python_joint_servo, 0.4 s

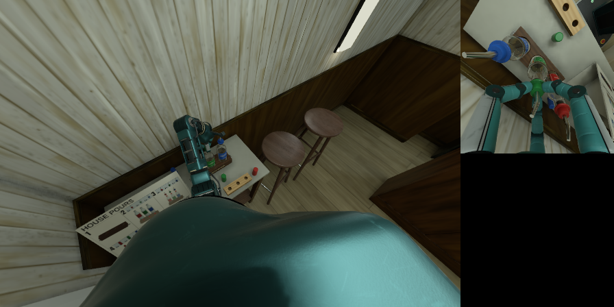R joints 5 28 91 -33 -93 -132, 549 -100 1050, 1 -1 -100, -47 88 -1, 19, tips 0 -18 150, 15 9 150, -15 9 150. Torso joints 835. Base. Camera 92 -28 1715, 47 -22 -85, -41 -91 0
arm.servo_j([0.080, 0.484, 1.592, -0.584, -1.630, -2.308])
arm.gripper.move(0.019)
arm.move_thumb(0.000, -0.018, 0.150)
arm.move_index(0.015, 0.009, 0.150)
arm.move_middle(-0.015, 0.009, 0.150)
torso.move(0.835)
base.move(0.000, 0.000, 0.000)

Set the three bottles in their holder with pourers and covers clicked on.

arm.servo_j([0.081, 0.474, 1.545, -0.583, -1.582, -2.277])
arm.gripper.move(0.004)
arm.move_thumb(0.000, -0.002, 0.142)
arm.move_index(-0.002, -0.003, 0.139)
arm.move_middle(0.002, -0.003, 0.139)
